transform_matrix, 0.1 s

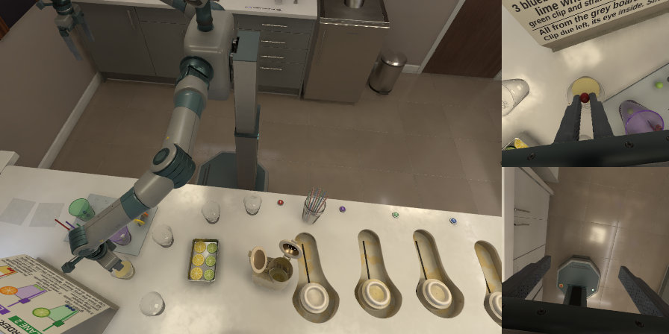R 621 1 396, 0 0 -100, 0 -100 0, 128. L 274 860 119, 0 0 -100, 86 -51 0, 17. Base. Camera -222 1100 1202, 4 -55 -83, -100 -9 1
right matrix: 1.000 0.000 -0.002 0.621 0.000 -1.000 -0.002 0.001 -0.002 0.002 -1.000 0.396; gripper: 0.128
left matrix: 0.507 0.862 0.000 0.274 0.862 -0.507 0.002 0.860 0.001 -0.001 -1.000 0.119; gripper: 0.017
base: 0.000 0.000 0.000

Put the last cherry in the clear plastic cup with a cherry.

right matrix: 1.000 0.000 -0.001 0.621 0.000 -1.000 -0.001 0.001 -0.001 0.001 -1.000 0.396
left matrix: 0.507 0.862 0.001 0.275 0.862 -0.507 0.003 0.860 0.003 -0.001 -1.000 0.114; gripper: 0.015
